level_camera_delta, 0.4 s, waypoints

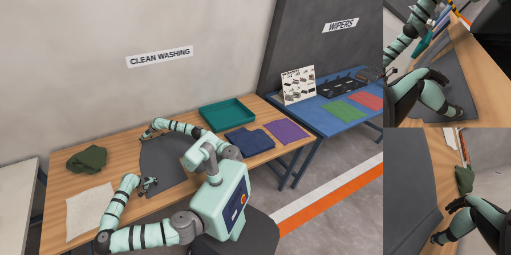R -361 1015 1051, -22 90 37, -87 0 -50, 61, tips 13 3 105, 18 77 106, 4 76 106. L -259 1017 630, 0 100 0, -65 0 -76, 60, tips 13 -3 105, 18 -75 105, 4 -77 105. Base. Camera 1064, -1 65 76, 100 2 0

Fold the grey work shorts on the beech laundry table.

R495517502499500499482t500514500i500490500m500493499 L500515498500500500487t500496500i500504500m500503500
